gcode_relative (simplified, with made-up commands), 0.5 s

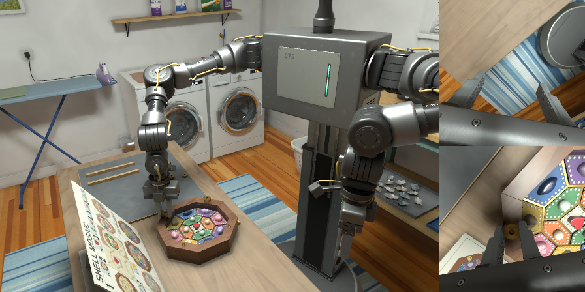R 568 -239 71, 0 0 -100, -65 76 0, 23. L 431 317 213, 1 -3 -100, -93 -36 0, 80. Base. Camera 1020 529 763, -61 -65 -46, -71 70 -5

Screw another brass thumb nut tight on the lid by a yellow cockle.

T1 G91 G1 X-0.6 Y-0.8 Z-0.2 A0.1 B0.3 C-57.4 S0.0
